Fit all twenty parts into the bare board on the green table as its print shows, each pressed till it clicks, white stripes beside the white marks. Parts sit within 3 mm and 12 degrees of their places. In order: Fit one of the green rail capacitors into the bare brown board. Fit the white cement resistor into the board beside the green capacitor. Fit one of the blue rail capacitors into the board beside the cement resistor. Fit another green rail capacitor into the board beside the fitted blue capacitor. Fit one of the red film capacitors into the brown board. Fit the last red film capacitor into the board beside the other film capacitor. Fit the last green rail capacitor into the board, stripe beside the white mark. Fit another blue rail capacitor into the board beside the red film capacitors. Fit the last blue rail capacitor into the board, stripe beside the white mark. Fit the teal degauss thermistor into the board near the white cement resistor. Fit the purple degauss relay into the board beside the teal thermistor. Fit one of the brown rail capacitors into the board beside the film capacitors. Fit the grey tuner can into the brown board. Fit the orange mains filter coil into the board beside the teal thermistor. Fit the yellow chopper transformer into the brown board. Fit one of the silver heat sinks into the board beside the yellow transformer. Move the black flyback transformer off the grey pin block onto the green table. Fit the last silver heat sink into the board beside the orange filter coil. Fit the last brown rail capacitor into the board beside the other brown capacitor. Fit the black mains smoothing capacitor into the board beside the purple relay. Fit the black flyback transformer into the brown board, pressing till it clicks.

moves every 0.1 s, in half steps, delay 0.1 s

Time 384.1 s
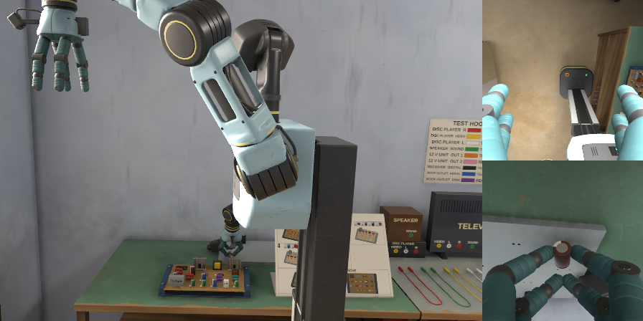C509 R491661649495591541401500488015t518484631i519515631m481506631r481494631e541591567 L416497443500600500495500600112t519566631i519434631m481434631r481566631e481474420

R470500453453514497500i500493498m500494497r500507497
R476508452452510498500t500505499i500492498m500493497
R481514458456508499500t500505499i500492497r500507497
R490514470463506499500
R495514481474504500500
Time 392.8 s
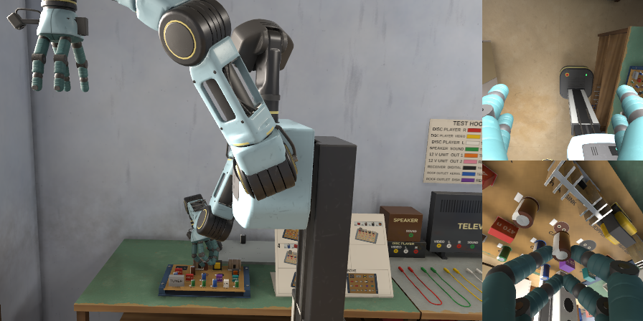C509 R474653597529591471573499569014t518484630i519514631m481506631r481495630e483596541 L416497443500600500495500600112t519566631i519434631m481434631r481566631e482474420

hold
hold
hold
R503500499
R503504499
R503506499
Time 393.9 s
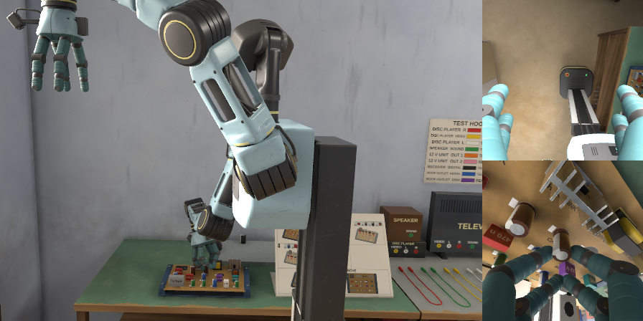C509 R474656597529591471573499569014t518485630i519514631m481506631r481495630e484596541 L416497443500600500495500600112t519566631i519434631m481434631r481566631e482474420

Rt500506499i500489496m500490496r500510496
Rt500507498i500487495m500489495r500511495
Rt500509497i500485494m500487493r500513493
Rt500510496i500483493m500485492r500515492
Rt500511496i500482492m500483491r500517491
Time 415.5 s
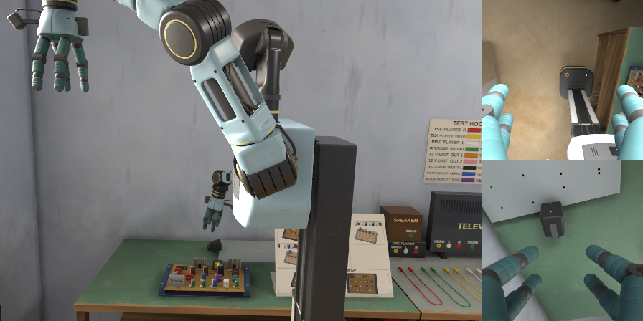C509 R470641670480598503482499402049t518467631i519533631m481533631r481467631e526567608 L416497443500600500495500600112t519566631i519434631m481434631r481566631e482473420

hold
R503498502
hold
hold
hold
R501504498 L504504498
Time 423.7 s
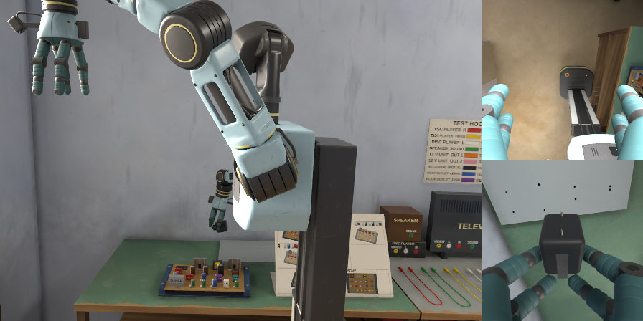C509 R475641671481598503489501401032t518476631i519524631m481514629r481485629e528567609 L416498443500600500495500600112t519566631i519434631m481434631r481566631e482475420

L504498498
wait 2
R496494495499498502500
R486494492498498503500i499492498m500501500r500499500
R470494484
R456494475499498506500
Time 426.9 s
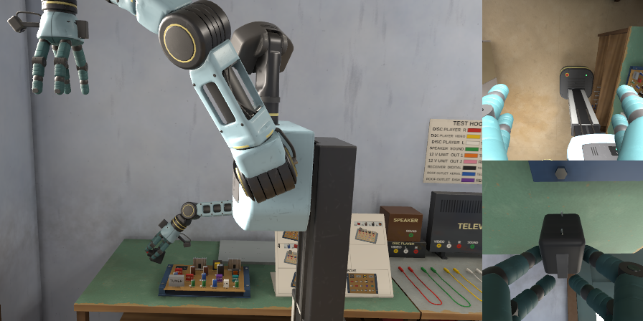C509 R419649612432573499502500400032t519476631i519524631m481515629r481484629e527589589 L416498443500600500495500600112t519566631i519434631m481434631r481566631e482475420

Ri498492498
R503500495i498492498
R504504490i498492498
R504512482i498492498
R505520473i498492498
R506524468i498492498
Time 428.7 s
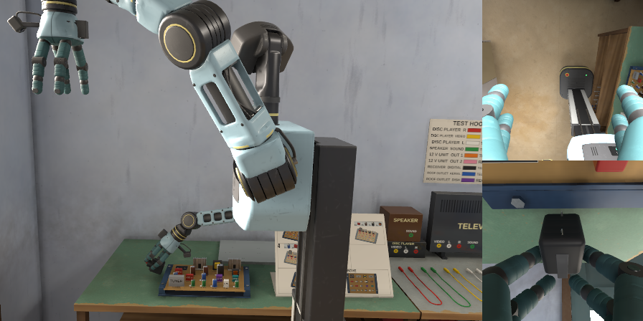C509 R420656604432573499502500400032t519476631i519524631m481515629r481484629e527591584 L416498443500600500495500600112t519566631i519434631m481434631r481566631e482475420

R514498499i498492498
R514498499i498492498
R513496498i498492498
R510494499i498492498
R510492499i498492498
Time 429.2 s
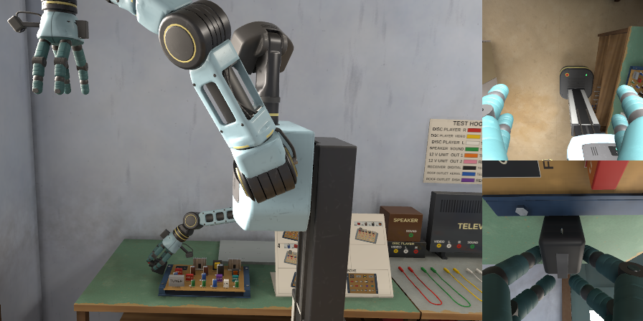C509 R422656604432573499502500400032t519476631i519524631m481515629r481484629e529591584 L416498443500600500495500600112t519566631i519434631m481434631r481566631e482475420

R510490499i498492498
R511488497i498492498
R513488498501500498500i498492498
R513488498500500496500i498492498
R513488498501500494500i498492498e504500493
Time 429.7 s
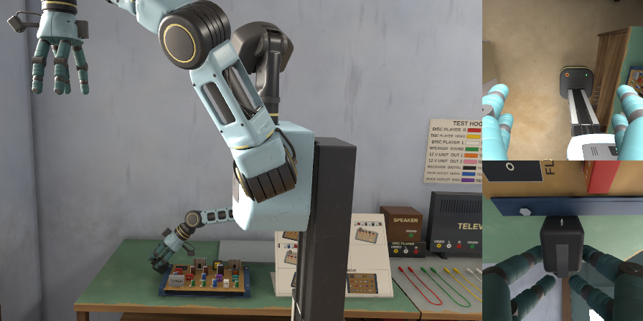C509 R424654604432574499502500400032t519476631i519524631m481515629r481484629e531590585 L416498443500600500495500600112t519566631i519434631m481434631r481566631e482475420

R513490498500500493500i498492498
R513490498501500491500i498492498
R513492498499500490500i498492498
R512492500500502488500i498492498
R510494499501500487500i498492498
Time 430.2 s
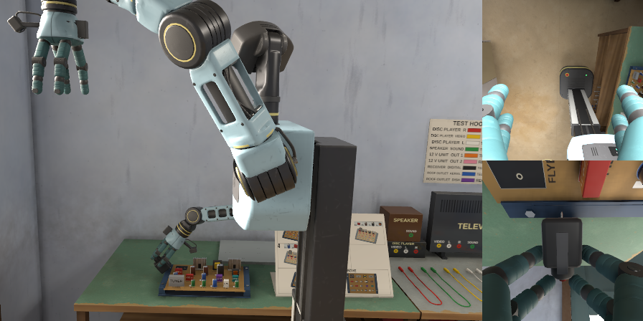C509 R426653604436577499502500400032t519476631i519524631m481515629r481484629e532589584 L416498443500600500495500600112t519566631i519434631m481434631r481566631e482475420

R510494499501500487500i498492498
R508496498499500486500i498492498
R506496499498500487500i498492498
R504498498499500490500i498492498
Ri498492498
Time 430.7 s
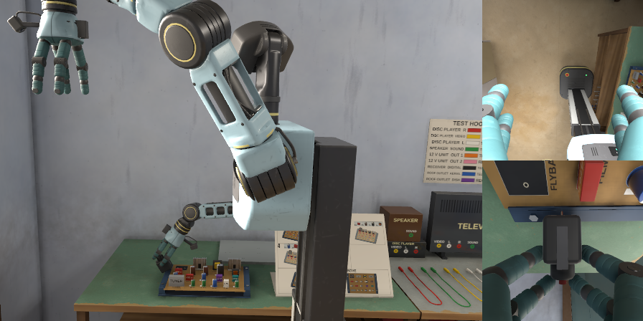C509 R428652604444583499501500400032t518476631i519524631m481515629r481484629e531589586 L416498443500600500495500600112t519566631i519434631m481434631r481566631e482475420

Ri498492498
Ri498492498
Ri498492498
Ri498492498
R503498499501500498500i498492498
R501498498501500494500i498492498
R501498498501500487500i498492498
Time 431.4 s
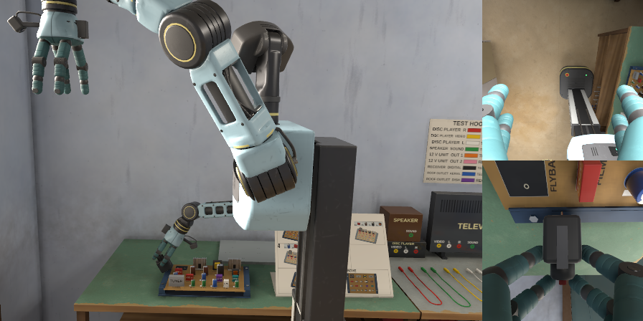C509 R428653604446584499502500400032t518476631i519524631m481515629r481484629e530589586 L416498443500600500495500600112t519566631i519434631m481434631r481566631e482475420

R498498499499500478500i498492498
R498500499499500471500i498492498
R497500498499500467500i498492498
R498500499501500463500i498492498
R498502499500500462500i498492498
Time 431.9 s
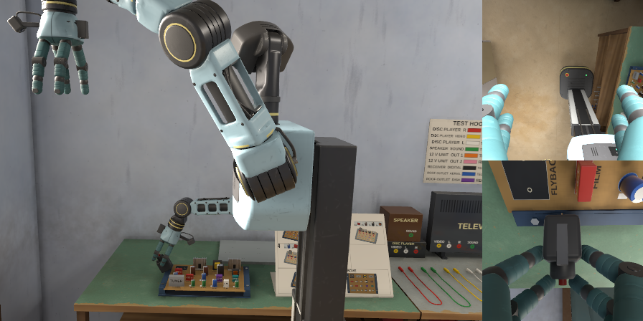C509 R427653604461592499502500400032t518476631i519524631m481515629r481484629e524589589 L416498443500600500495500600112t519566631i519434631m481434631r481566631e482475420

R498502499501500461500i498492498
R498502499500500462500i498492498e432500515
R498502499500500465500i498492498
R500500500501500468500i498492498
R501500498501500472500i498492498
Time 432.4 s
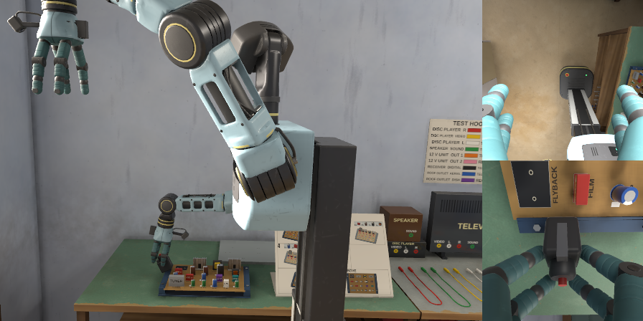C509 R427654604485599500502500400032t518476631i519524631m481515629r481484629e512589593 L416498443500600500495500600112t519566631i519434631m481434631r481566631e482475420

R501500498499500478500i498492498
R501498498499500486500i498492498
Ri498492498
Ri498492498
Ri498492498
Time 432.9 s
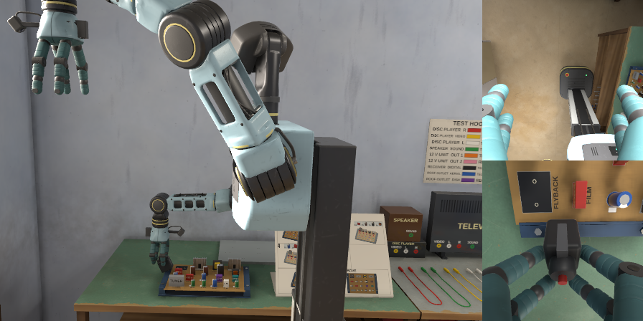C509 R427654604498600500501500400032t518476631i519524631m481515629r481484629e504588594 L415498443500600500495500600112t519566631i519434631m481434631r481566631e482475420

Ri498492498
Ri498492498
Ri498491498m500499500
R501494498t500510497i498485496m500494498r500506498
R500488500501500503500t500514495i498479493m500488495r500512495
R501478503501500510500i498479493r500511496
R504468505501500517500t500514496i498478493m500492497r500508497
R514464511500500526500i498478493r500504499
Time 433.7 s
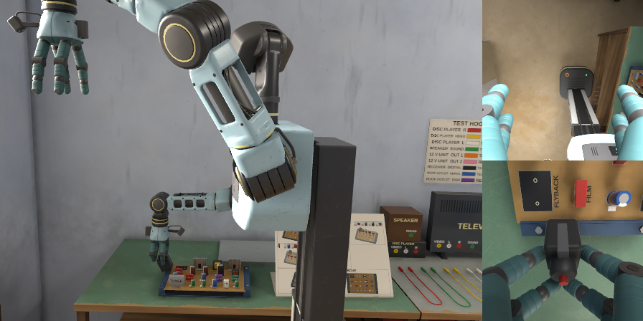C509 R427653604496600500501500400030t518477630i519524631m481506626r481492626e505588594 L415498443500600500495500600112t519566631i519434631m481434631r481566631e482475420

R527462521499500532500i498478493
R540468527499500539500i498478493
R551476531500500542500i498478493
R560484528501500540500i498478493
R564490523501500536500i498478493
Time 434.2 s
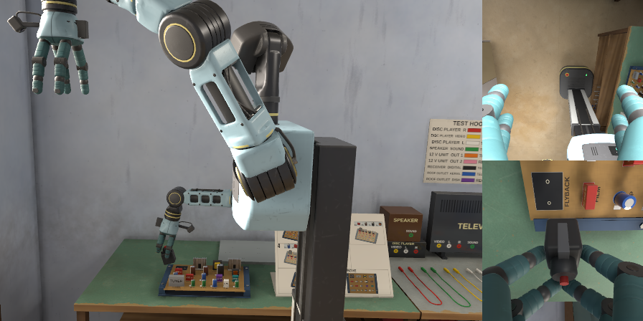C509 R431647608474597499502499400030t518477630i519524632m481506626r481493626e521586595 L416498443500600500495500600112t519566631i519434631m481434631r481566631e482475420

R559498515501500529500i498478493m500497499e583494460
R549506509502500520500t500513496i498479493r500503499
R537510504t500512496i498479493
R527510502i498479493m500498499r500502499
R519508500t500512497i498480493
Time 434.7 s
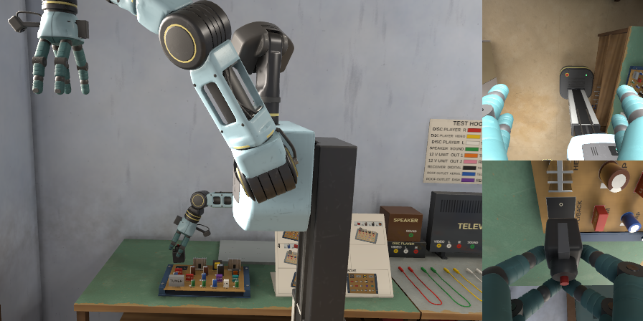C509 R442647612456590499502500400030t518477630i519524632m481506626r481493626e537585588 L416498443500600500495500600112t519566631i519434631m481434631r481566631e481475420

Ri498480493
Ri498480493
Rt500511497i498481494m500499500r500501500
Ri498481494
Ri498482494
R501498498499500502500t500510497i498483494m500501500r500499500
R504504498496498510500i498483495
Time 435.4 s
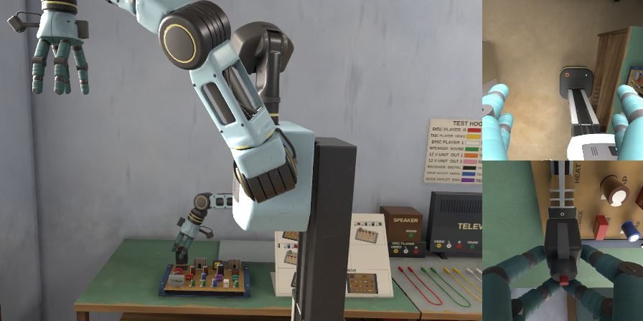C509 R444648612456590499502500400030t518477631i519524632m481506627r481492627e539584587 L416498443500600500495500600112t519566631i519434631m481434631r481566631e481475420

R506510499496498514500t500509497i498484495
R507512500496498514500t500510497i498481494m500499500r500501500
R507510500497500512500t500512497i498479493m500497499r500503499
R506508499t500513496i498478492m500496498r500504498
R503506499500500504500i498479493
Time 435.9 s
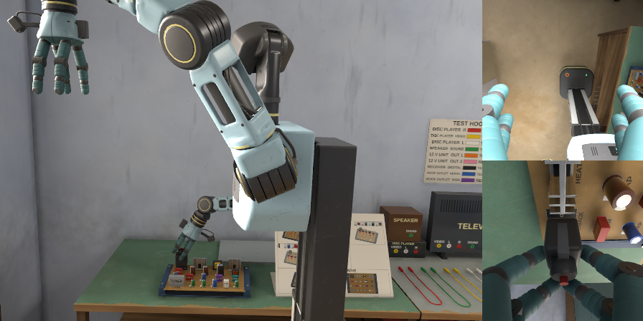C509 R444650612449586497503498400030t518477631i519524632m481507627r481492627e541584585 L416498443500600500495500600112t519566631i519434631m481434631r481566631e481475420

R501504498t500512496i498481493m500498499r500502499
R501504498t500511497i498481494m500499500r500501500
R501504498i498481494
R503504499i498480494
R504504498i497481494
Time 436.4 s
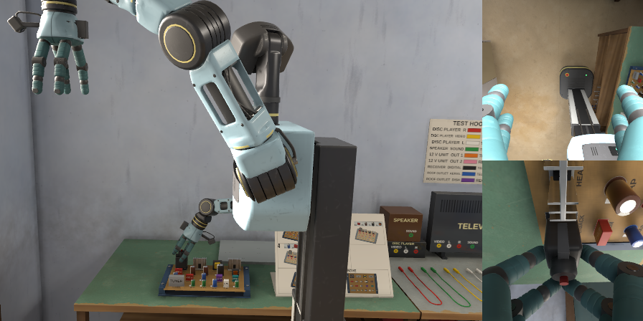C509 R444652612448585496503497400030t518477631i519524632m481506627r481492627e541585585 L416498443500600500495500600112t519566631i519434631m481434631r481566631e481475420

R504504498i497482494m500499500r500501500
R502504497t500510497i497482494
R501504498i497483494m500501500r500499500
Ri497484495
Rt500509498i497484495
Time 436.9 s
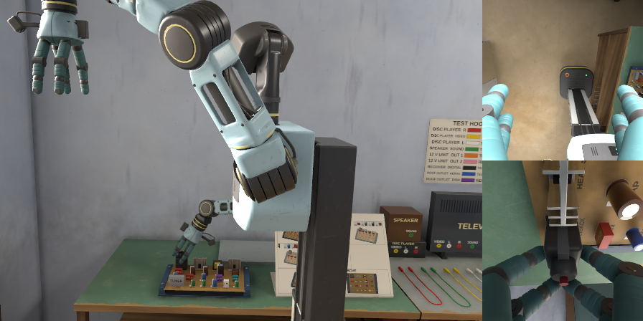C509 R444653612448585496503498400030t518477631i519524632m481507627r481492627e540585585 L416498443500600500495500600112t519566631i519434631m481434631r481566631e481475420

Rt500510497i497482494m500499499r500501499
Rt500512497i497479493m500497499r500503499
Rt500513496i497478492m500496498r500505498
Rt501514495i497476491m500494497r500506497
R503502499t501525490i498461480m500481488r500519489
Rt500535480i498449462m500468473r500532474
R503506499t500536479i498447459m500467471r500533472
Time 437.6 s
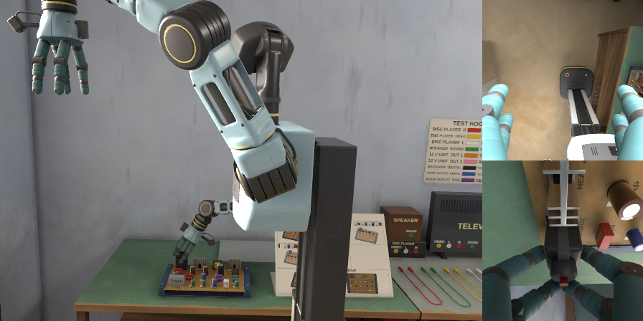C509 R444653612448585496503498400029t519478630i519523632m481504625r481494626e540585585 L416498443500600500495500600112t519566631i519434631m481434631r481566631e481475420

R503508499t500537479i498446458m500467471r500533471
R503512499i499446457
R503516499i498447458
R503520499i499447458
R503524499i499447458
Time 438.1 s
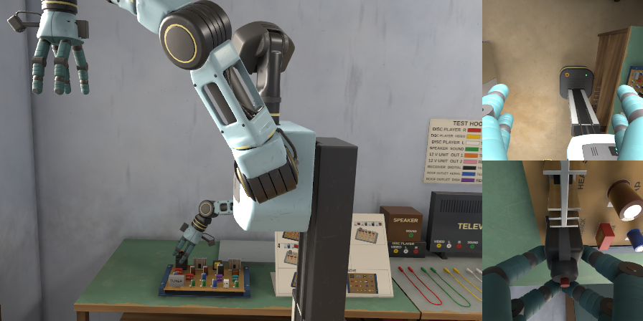C509 R444654612448585496503498400028t519479630i519523631m481504625r481494626e540585585 L416498442500600500495500600112t519566631i519434631m481434631r481566631e481475420

R503526499
R503524499
hold
hold
R503510499
R504500498t500529486i500455473m500474480r500527480
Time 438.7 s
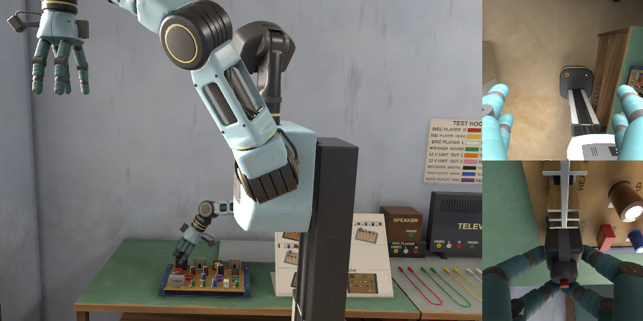C509 R444654612448585497503498400028t519479629i519523631m481504625r481494626e539585585 L416498442500600500495500600112t519566631i519434631m481434631r481566631e481475420

R504498498t500511497i500482495m500490495r500510495
R504496498t500499500i500501500m500501500r500499500
Rt500497500i500503500m500503500r500497500
R502494497t500496500i500504500m500504500r500496500
R502480497t500490500i500508499m500518503r500483503
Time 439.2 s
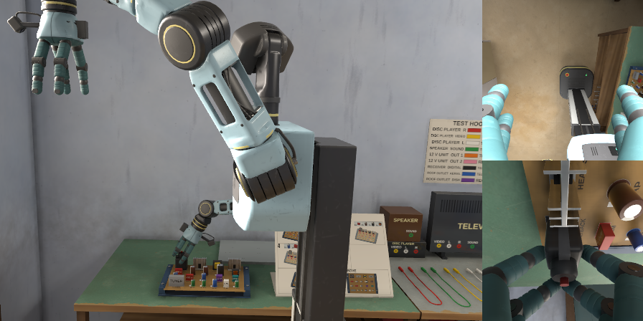C509 R444654612448585496503497400034t519476630i519526632m481506626r481492627e540585585 L415498443500600500495500600112t519566631i519434631m481434631r481566631e481475421

R501460498t500490501i500506499m500520504r500482504
R501436498t500495501i500503500m500518504r500483504e514486504
R505420496501500498500t500498501i500503500m500515502r500486502e518482504
R520424475501502491500t500488500i500514500m500522501r500479501
R535438451501504479500t500475500i500526500m500531501r500470500
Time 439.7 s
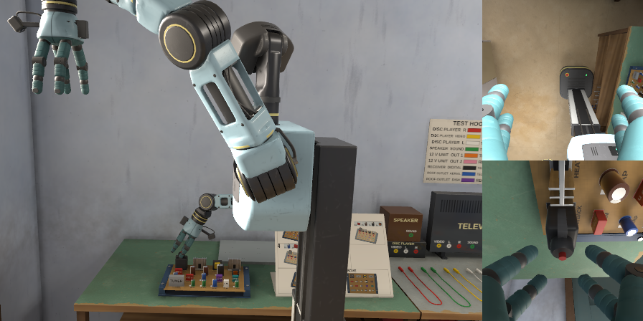C509 R444645612448585497503498400049t519467631i519532631m481527630r481472631e542583586 L416498443500600500495500600112t519566631i519434631m481434631r481566631e481475420

R550458434499508467500t500472500i500531499m500533500r500467500
R560472429498510457500t500480500
R569480434499512452500t500490499i500513499m500513499
R574484440498512450500
R580488446498512450500
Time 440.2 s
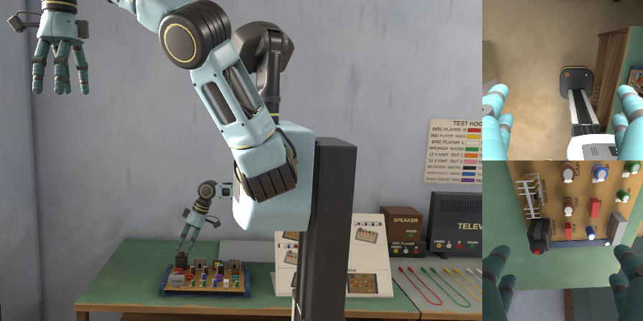C509 R454636601467595499497498400112t519435631i519564631m481564631r481435631e547579586 L416498443500600500495500600112t519566631i519434631m481434631r481566631e481475420

R587490455496512449500e499490513
R591492462495510450500e500490512
R592494469495510450500e501492510
R586496478495510455500
R579498485496508457500
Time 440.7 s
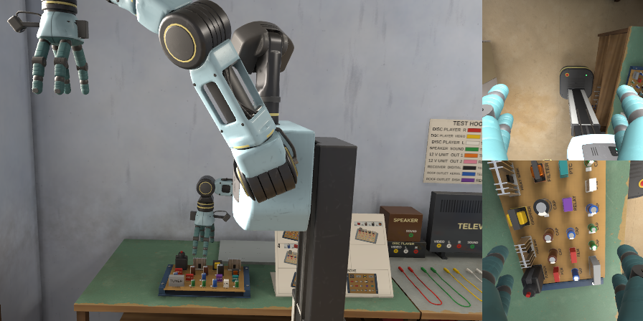C509 R471634593500600499489499401112t519434631i519567631m481566631r481434631e548576589 L416498443500600500495500600112t519566631i519434631m481434631r481566631e481475420

R566498491496508465500
R553500495495506474500
R534500498496504483500
hold
hold
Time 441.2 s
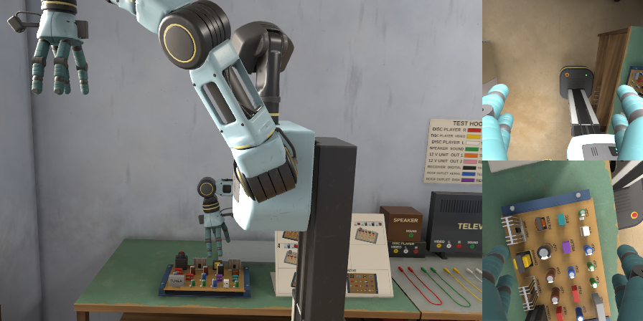C509 R484634591523597496483500401112t519434631i519567631m481566631r481434631e548575590 L416498443500600500495500600112t519566631i519434631m481434631r481566631e481475420

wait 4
R503500499
hold
hold
R496502502501498506500t500506500i500495500m500495500r500505500
R489502507503498514500
R481502512504496521500t500506500i500495500m500495500r500505500
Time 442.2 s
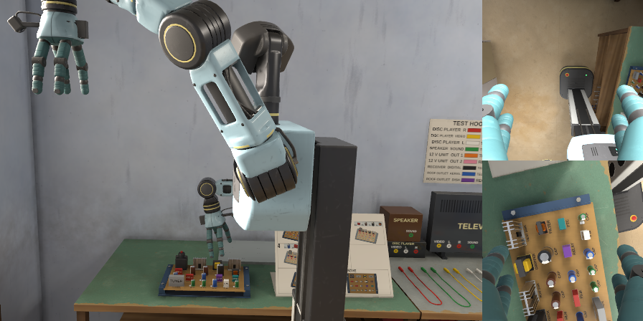C509 R485634591524597496484500401112t519436631i519565631m481565631r481435631e548575590 L416498443500600500495500600112t519566631i519434631m481434631r481566631e481475420

R476504516505496526500t500505500i500495500m500495500r500505500
R470508519506494532500t500506500i500495500m500495500r500505500
R467512520507494535500t500505500i500495500m500495500r500505500e522508460
R466516521507494537500t500505500i500496500m500496500r500504500e522518445
R467518520506494536500t500505500i500496500m500496500r500504500e520520444
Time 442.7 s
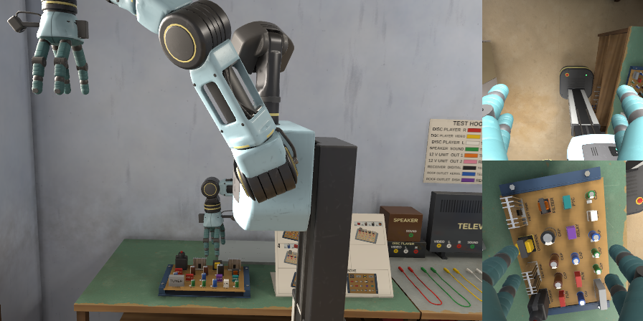C509 R479636594506600499487500401095t519446631i519557631m481557631r481443631e551574587 L416498443500600500495500600112t519566631i519434631m481434631r481566631e481475420

R468522518506494536500t500505500i500496500m500496500r500504500
R469526516505494534500t500505500i500496500m500496500r500504500
R473530514504494531500t500505500i500496500m500496500r500504500
R477532511504496528500t500505500i500496500m500496500r500504500
R480530509502496523500t500505500i500496500m500496500r500504500
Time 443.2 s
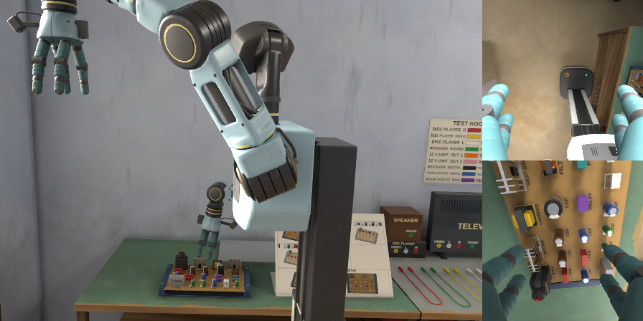C509 R472641598482598501491500400082t519453631i519552631m481551631r481449631e555577578 L416498443500600500495500600112t519566631i519434631m481434631r481566631e481475420

R484526507502498520500t500505500i500496500m500496500r500504500
R488520504502498515500t500505500i500496500m500495500r500504500
R492516502t500505500i500496500m500495500r500504500
R496508500501498506500t500505500i500495500m500495500r500505500
Rt500505500m500495500
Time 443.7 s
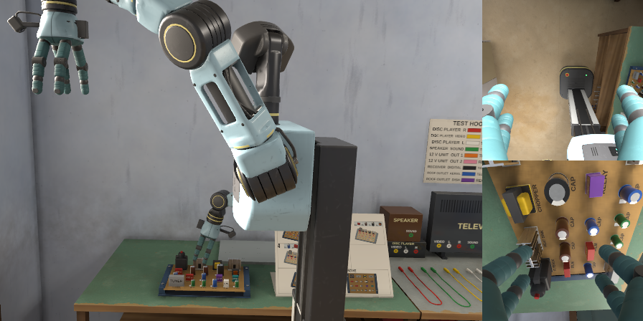C509 R468646600470595502493500400069t519461631i519546631m481545631r481454631e555578575 L416498443500600500495500600112t519566631i519434631m481434631r481566631e481475420

Rt500505500i500495500m500495500r500505500
Rt500505500i500495500m500495500r500505500
Rt500505500i500495500m500495500r500505500
Rt500505500i500495500m500495500r500505500
Rt500505500i500495500m500495500r500505500
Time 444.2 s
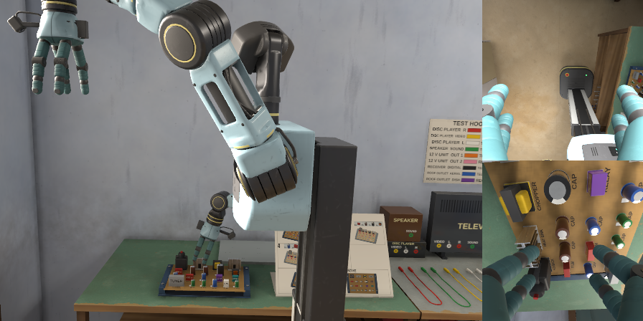C509 R467647600469595502494500400055t519468631i519540631m481538631r481461631e555578575 L416498443500600500495500600112t519566631i519434631m481434631r481566631e481475420

Rt500505500i500495500m500495500r500505500
Rt500505500i500495500m500495500r500505500
Rt500505500i500495500m500495500r500505500
Rt500505500i500495500m500495500r500505500
Rt500505500i500495500m500495500r500505500
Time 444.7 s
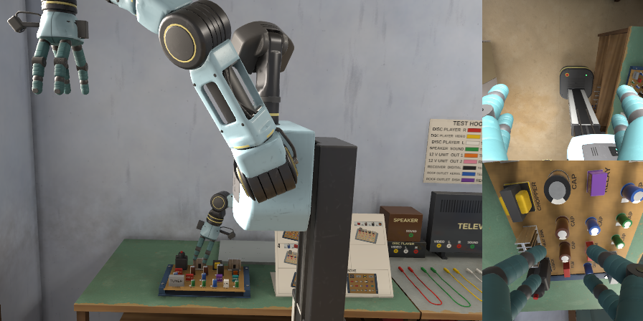C509 R467647600469595502494500400042t519475631i519534631m481532631r481467631e555578575 L416498443500600500495500600112t519566631i519434631m481434631r481566631e481475420

Rt500505500i500495500m500495500r500505500
Rt500505500i500495500m500495500r500505500
Rt500505500i500494500m500494500r500506500
Rt500505500i500494500m500494500r500506500
Rt500505500i500494500m500494500r500506500
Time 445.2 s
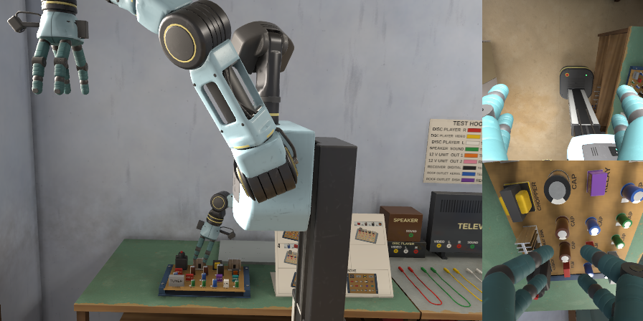C509 R467647600469595502494500400026t519484631i519526631m481525631r481474631e555578575 L416498443500600500495500600112t519566631i519434631m481434631r481566631e481475420

Rt500505500i500494500m500494500r500506500
Rt500505500i500494500m500494500r500506500
Rt500505500i500494500m500494500r500506500
Rt500505500i500494500m500494500r500506500
Rt500504500i500494500m500494500r500506500
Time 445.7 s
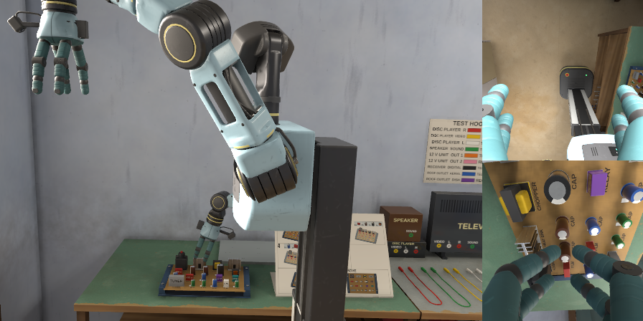C509 R467647600469595502494500400009t519491631i519517631m481516631r481483631e555578575 L416498443500600500495500600112t519566631i519434631m481434631r481566631e481475420

Rt500503500i500494500m500494500r500506500
R503504499i500494500m500494500r500506500
R502510501i500494500m500494500r500506500
R502518501i500494500m500495500r500506500
R501520498t500503499i500495498m500496498r500504498
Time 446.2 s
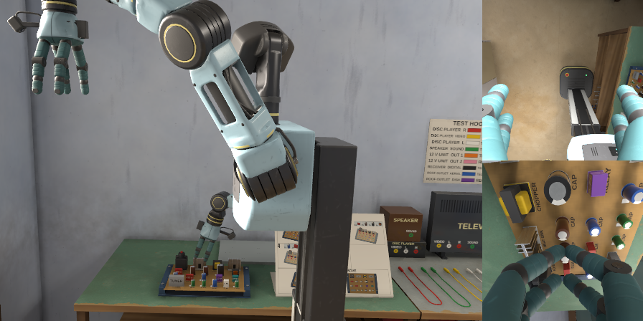C509 R467647600469595502494500400000t519495631i519510632m481507631r481492631e555578575 L416498443500600500495500600112t519566631i519434631m481434631r481566631e481475420

R501522498t500505497i500492496m500493496r500507496
R501518498t500504498i500495497m500495497r500504497
R503514499i500494497m500495498r500505498
R503508499
hold
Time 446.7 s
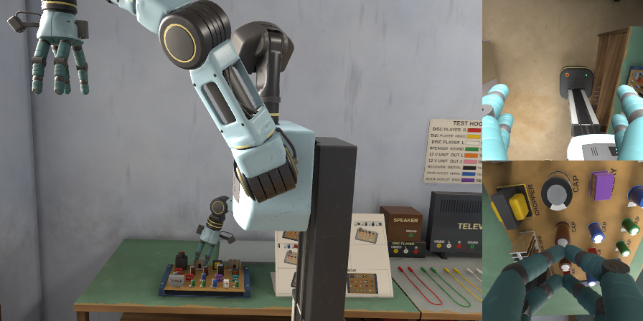C509 R467651600469595502494500400000t519496631i519508631m481506631r481493631e554579575 L416498443500600500495500600112t519566631i519434631m481434631r481566631e481475420

hold
R501500498i500495498
Rt500503499
hold
Rr500504498
hold
R502500501t500502499m500496498
R501504503
R501506503i500496498
R502506501
